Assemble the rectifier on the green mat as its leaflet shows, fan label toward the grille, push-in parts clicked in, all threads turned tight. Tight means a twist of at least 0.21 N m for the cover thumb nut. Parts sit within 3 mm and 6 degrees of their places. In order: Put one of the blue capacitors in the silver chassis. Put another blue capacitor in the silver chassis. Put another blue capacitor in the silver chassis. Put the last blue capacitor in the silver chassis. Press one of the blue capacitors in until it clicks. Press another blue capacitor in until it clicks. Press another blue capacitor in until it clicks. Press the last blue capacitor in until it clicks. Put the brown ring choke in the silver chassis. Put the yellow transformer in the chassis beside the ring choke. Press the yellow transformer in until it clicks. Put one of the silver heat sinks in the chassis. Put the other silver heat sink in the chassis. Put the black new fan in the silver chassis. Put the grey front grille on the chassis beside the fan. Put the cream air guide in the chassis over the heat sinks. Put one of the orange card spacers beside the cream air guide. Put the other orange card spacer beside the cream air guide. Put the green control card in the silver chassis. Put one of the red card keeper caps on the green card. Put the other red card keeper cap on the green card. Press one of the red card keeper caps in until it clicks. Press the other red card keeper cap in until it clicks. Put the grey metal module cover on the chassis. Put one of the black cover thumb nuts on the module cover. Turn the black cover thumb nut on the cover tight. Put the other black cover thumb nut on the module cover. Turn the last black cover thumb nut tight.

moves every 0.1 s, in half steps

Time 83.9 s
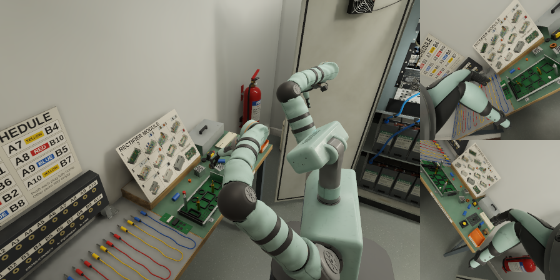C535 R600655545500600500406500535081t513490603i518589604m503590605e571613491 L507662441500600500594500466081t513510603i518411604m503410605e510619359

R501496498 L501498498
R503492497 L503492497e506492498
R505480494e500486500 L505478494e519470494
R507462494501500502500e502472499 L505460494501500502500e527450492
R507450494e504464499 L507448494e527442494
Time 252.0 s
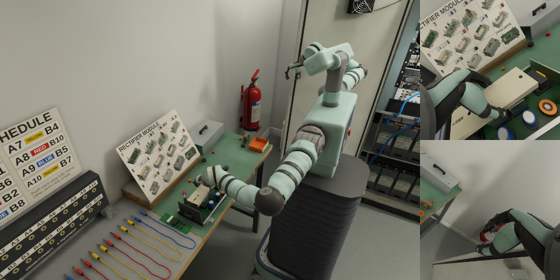C535 R614656631500600500426500568039t513514605i520564606m505565605e699642612 L484724477514596523585500448054t513495605i520428605m505428605e539661398

L501504496498498501500
hold
hold
hold
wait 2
L501496504
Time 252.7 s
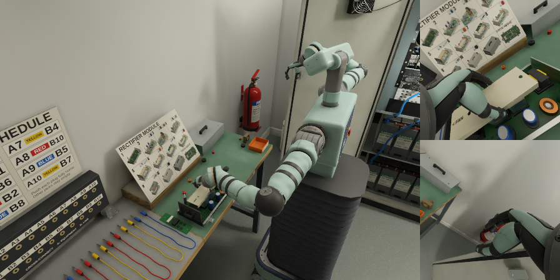C535 R614656631500600500426500568039t513514605i520564606m505565605e699642612 L484725477513596523586500449054t513495605i520428605m505428605e539662398

hold
hold
hold
L501500498500504500500e505508496
L501502496500506500500e502506499
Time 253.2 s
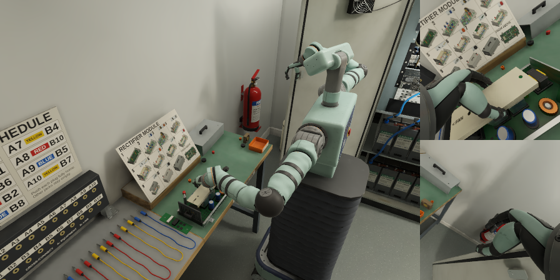C535 R614656631500600500426500568039t513514605i520564606m505565605e699642612 L484725478514596522585500447054t513495605i520428605m505428605e539663398

L499504498
L500504500
L502504499
L502506499
L502516499
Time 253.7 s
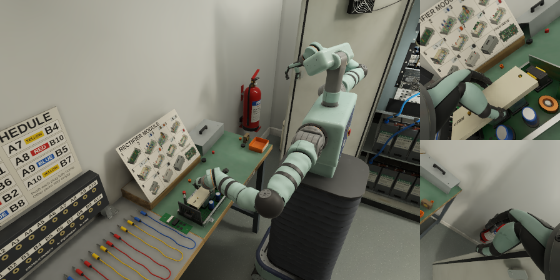C535 R614656631500600500426500568039t513514605i520564606m505565605e699642612 L484727477514596522584500446054t513494605i520428605m505428605e539665398

L500524500
L500526500
L501524498
L501512498
hold
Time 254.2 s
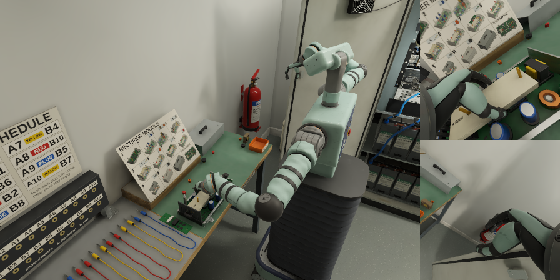C535 R614656631500600500426500568039t513514605i520564606m505565605e699642612 L484733477514596522584500446054t514495605i520428605m505428605e540670399

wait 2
Lt501486499i499508500m500506499
Lt500495500i500503500m500502500
Lt500501500i500499500m500499500
Lt500501500i500499500m500499500
Lt500502500i500498500m500498500
Lt500502500i500498500m500498500
Lt500505500i500495500m500494500
Lt500505500i500494500m500494500
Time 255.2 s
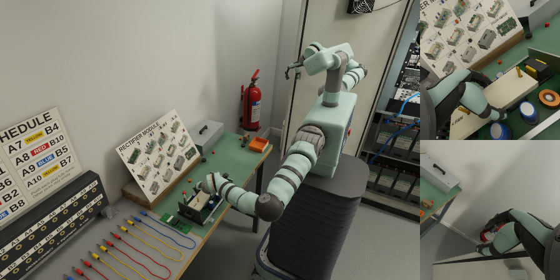C535 R614656631500600500426500568039t513514605i520564606m505565605e699642612 L484734477514596522584500446062t513499605i520424606m505424605e540670399

Lt499504500
hold
L502494501
L504474505500502500500
L506452515500504500500
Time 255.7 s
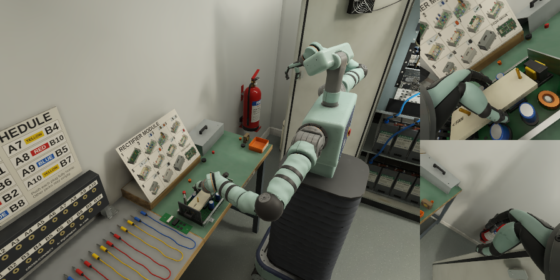C535 R614656631500600500426500568039t513514605i520564606m505565605e699642612 L484731478514596522584500446071t513503605i520420606m505420605e540668399

L521452550499508502500
L538464587499514502500
L545478604497518503500
L546486609497520503500
L547492611497524503500
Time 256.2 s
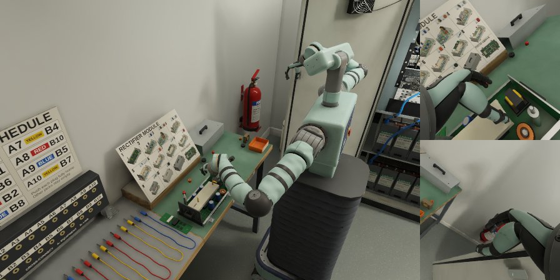C535 R614656631500600500426500568039t513514605i520564606m505565605e699642612 L493724500515597518576500435071t513503605i520420606m505420605e531675409

L546496609495526504500
L548496609495526506500
L548494609497528505500e467546595
L548494609497528505500
L548496609498528507500
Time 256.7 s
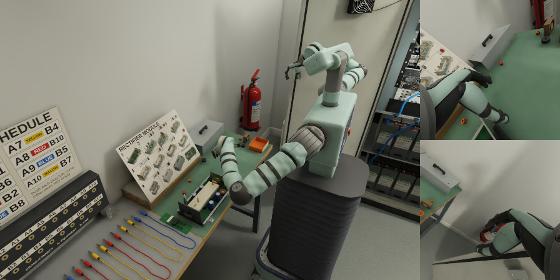C535 R614656631500600500426500568039t513514605i520564606m505565605e699642612 L505723531514599509557500418071t513503605i520420606m505420605e520687434

L548496609498530507500
L550496608498530507500
L550496606498530507500
L548496607498530507500
L548496607500528506500
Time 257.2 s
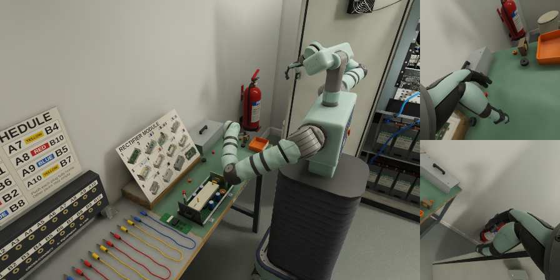C535 R614656631500600500426500568039t513514605i520564606m505565605e699642612 L518723562509600502531499405071t513503605i520420606m505420605e517690465

L548496607500528508500
L545498606502526508500
L545500606502524506500
L547510603502522506500
L544520600502520506500
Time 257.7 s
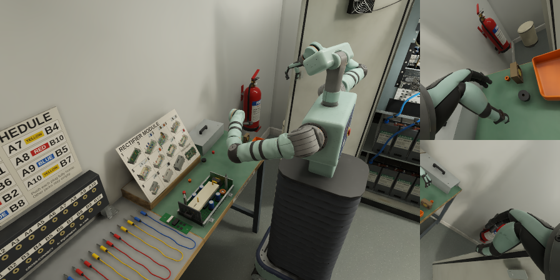C535 R614656631500600500426500568039t513514605i520564606m505565605e699642612 L531725592503600499507499400071t513503605i520420606m505420605e524686496

L537532585503516503500
L530540566503512503500
L517540545
L509532524502502501500
L502518508
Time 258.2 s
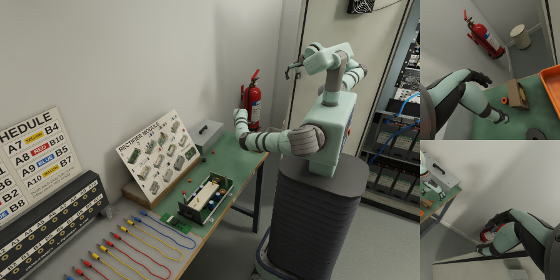C535 R614656631500600500426500568039t513514605i520564606m505565605e699642612 L538735609500600499496499400071t513503605i520420606m505420605e538684513

L500504500502500499500
hold
hold
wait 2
L499496496
L498496494
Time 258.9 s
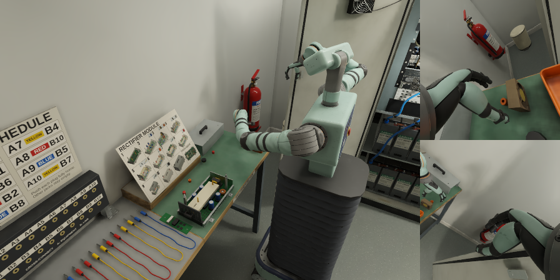C535 R614656631500600500426500568039t513514605i520564606m505565605e699642612 L538735609500600500496500400071t513503605i520420606m505420605e538685513

hold
hold
hold
L501520496t500495500i500505500m500506500
L501540496t500489500i500510500m500512500e510502507
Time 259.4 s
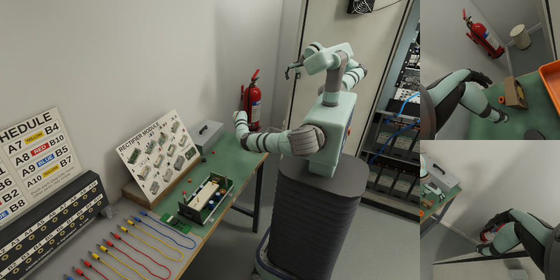C535 R614656631500600500426500568039t513514605i520564606m505565605e699642612 L538739609500600500496500400065t513500605i520423606m505423605e539685513

L501542496t500489500i500511500m500512500e507496510
L501532496t500489500i500511500m500512500e507494510
L501516498t500490500i500511500m500511500e506498507
Lt500490500i500505500m500505500
Lt500497500i500505500m500504500
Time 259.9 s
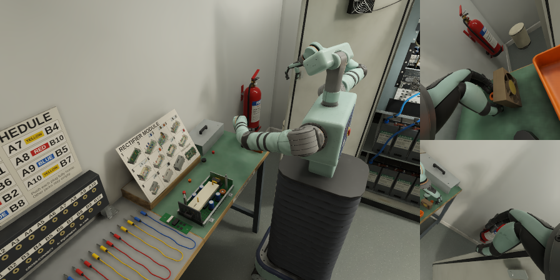C535 R614656631500600500426500568039t513514605i520564606m505565605e699642612 L538745609500600500496500400033t513484605i520437606m505439605e540685514

Lt500497500
hold
Li500503500m500502500
Lt500495500i500506500m500505500
Lt500494500i500506500
Lt500494500i500506500m500505500
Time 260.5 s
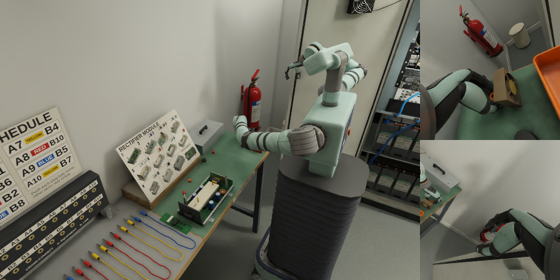C535 R614656631500600500426500568039t513514605i520564606m505565605e699642612 L538745609500600500496500400024t513480605i520444606m505443605e540685514

Lt500495500i500506500m500505500
Lt500495500i500506500m500505500
Lt500495500i500507500m500505500
Lt500494500i500507500m500505500
Lt500498499i500503499m500501500
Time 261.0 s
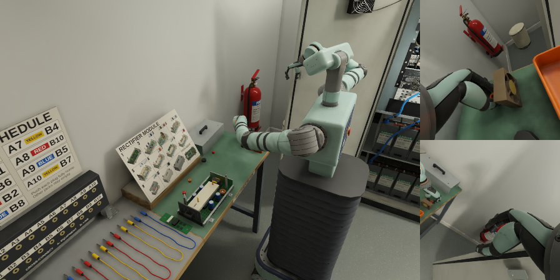C535 R614656631500600500426500568039t513514605i520564606m505565605e699642612 L538745609500600500496500400010t513473605i520452607m505450606e540685514

L501498496t500494498i499503498m500502499
Lt501491497i499503498m500503498
L500494494
L494478481501502502500t501491498i499505499
L487462462500504500500i499505498m500504498
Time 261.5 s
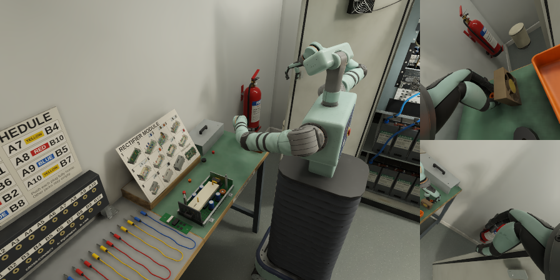C535 R614656631500600500426500568039t513514605i520564606m505565605e699642612 L538744607499600500496500400008t513472605i520453606m505451605e537685512

L473462429500506500500t501492498
L461468401500510500500
L456472386499512498500
L455476382499514498500
L455478382499516498500
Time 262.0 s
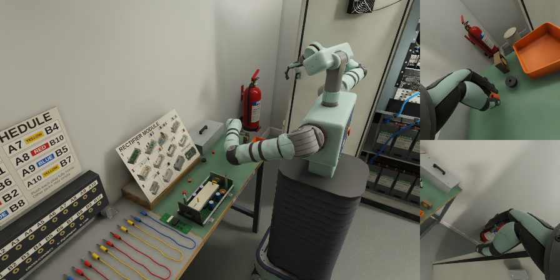C535 R614656631500600500426500567039t513514605i520564606m505565605e699642612 L527736582499600501487501401008t513472605i520453605m505451605e519686486

L456476384498516499500
L456476384498518499500
L456476384499518498500
L456478384499518498500
L454476384499518498500
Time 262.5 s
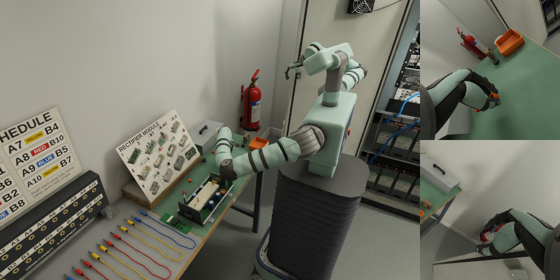C535 R614656631500600500426500568039t513514605i520564606m505565605e699642612 L516730551500600501471501404008t513472605i520453605m505451605e512681456

L454476384499518498500
L456476384498518499500
L456476384498518501500
L454476384500518500500
L454478384499516498500
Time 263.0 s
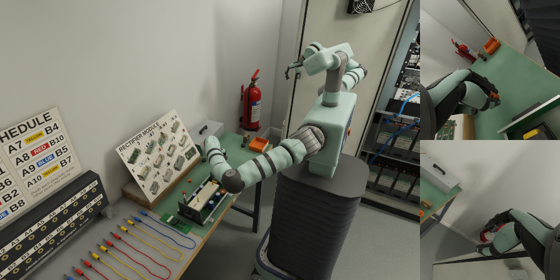C535 R614656631500600500426500568039t513514605i520564606m505565605e699642612 L504724519500600501456501410008t513472605i520453605m505451605e515672431

L454478386499514498500
L460480397500512500500
L465486410500508500500
L475498434498504499500
L484508461
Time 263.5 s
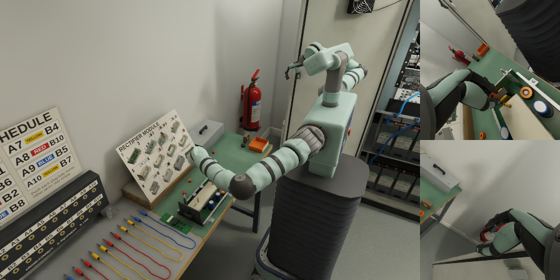C535 R614656631500600500426500568039t513514605i520564606m505565605e699642612 L494720494501600501448501415008t513472605i520453605m505451605e521665418

L492506481498502501500
hold
hold
hold
hold
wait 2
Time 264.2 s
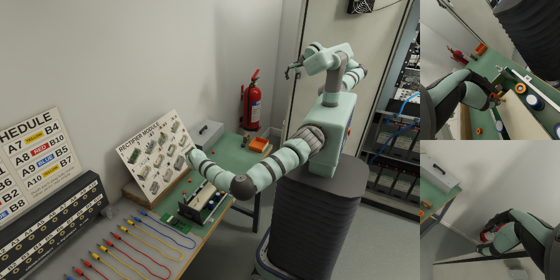C535 R614656631500600500426500568039t513514605i520564606m505565605e699642612 L493722492501600500447500415008t513472605i520453605m505451605e521665417

L502498499
hold
Lt502491498
hold
hold
L504500499
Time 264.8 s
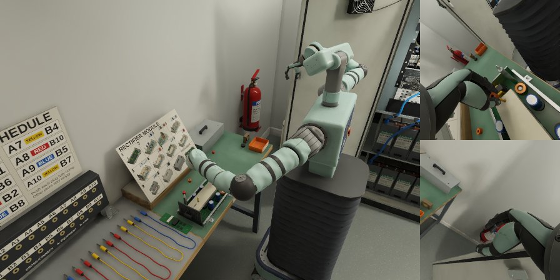C535 R614656631500600500426500568039t513514605i520564606m505565605e699642612 L493722492500600500447500415008t514472605i520453606m505451605e521665417

L506502498
L504504499
L502504499
L502504499
L502506499
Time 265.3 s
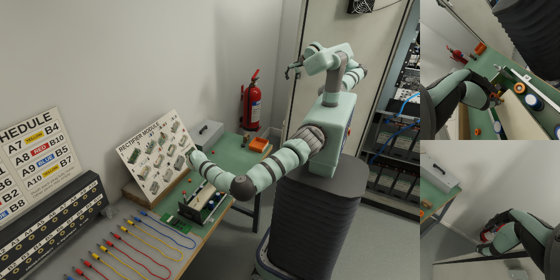C535 R614656631500600500426500568039t513514605i520564606m505565605e699642612 L493724492500600500447500415008t514472605i520453606m505451605e521666417

L502514499
L504522499
L503524497
L501520498
L502510499
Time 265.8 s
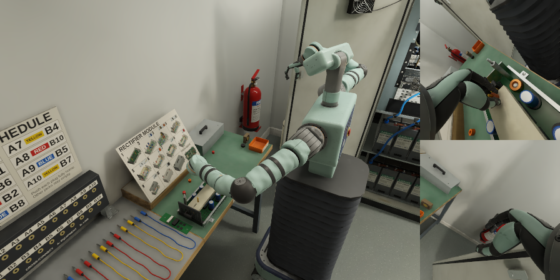C535 R614656631500600500426500568039t513514605i520564606m505565605e699642612 L493730492501600500447500415008t514472605i520453605m505451605e521669418

hold
hold
Lt500495499i499502500m500502500
Lt501500500i500499500m500501500
Lt500501500m500499500
Lt500502500i500499500m500498500
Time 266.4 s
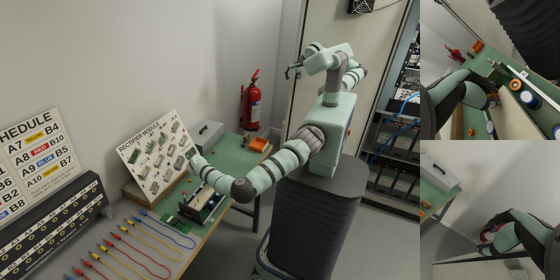C535 R614656631500600500426500568039t513514605i520564606m505565605e699642612 L493730492500600500447500415010t514474605i520452606m505450605e521669418

Lt500502500i500498500m500497500
Lt500503500i500497500m500497500
Lt500508499i500490499m500492499
Lt499510499i500490500m500493500
Lt499509499
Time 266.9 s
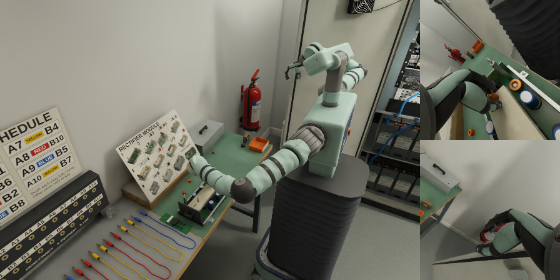C535 R614656631500600500426500568039t513514605i520564606m505565605e699642612 L493730492501600500447500415025t513480605i520443605m505443605e521670418

L502498499t499502500
Lt500498500m500499500
hold
L496488501t500497500
L490470507502498499500
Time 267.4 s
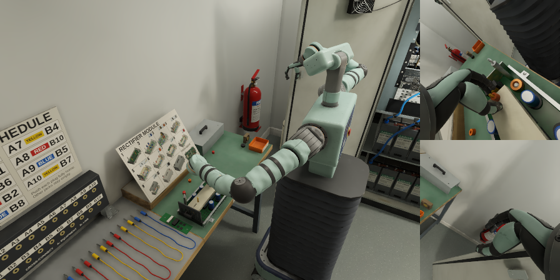C535 R614656631500600500426500568039t513514605i520564606m505565605e699642612 L493728492501600500447500415028t513481604i520440606m505440605e521669418

L469472524500488500500e483490522
L438494545500472500500e476506545
L417512559500458500500
L412522563501450502500
L420524561501452502500
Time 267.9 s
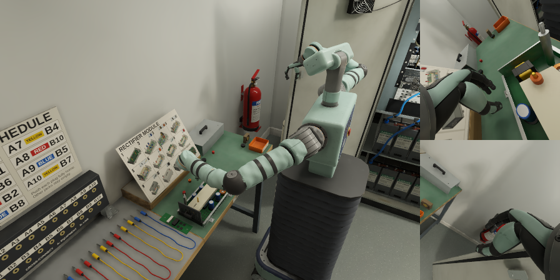C535 R613656631500600500426500568039t513514605i520564606m505565605e699642612 L473730506502600500478501402028t513481604i520440606m505440605e515672431

L432522551501460502500
L447520538499472504500
L464520525499484504500
L481516514501492502500
hold
